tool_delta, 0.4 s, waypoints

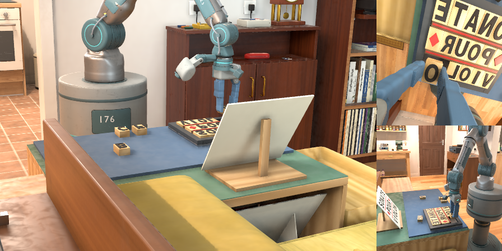R 122 439 1753, 0 100 0, -90 0 -44, 33. Base. Camera 515, 1 28 96, 100 -2 0

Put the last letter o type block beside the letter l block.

R500502501500500500490 B500500500
